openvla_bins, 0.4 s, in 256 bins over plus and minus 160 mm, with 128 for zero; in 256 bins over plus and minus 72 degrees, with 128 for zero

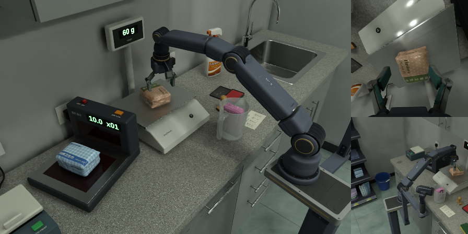R -59 -124 1199, -4 72 69, -93 23 -29, 87. Camera 1716, 0 -80 -59

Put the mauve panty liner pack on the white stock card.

174 121 108 117 171 159 170
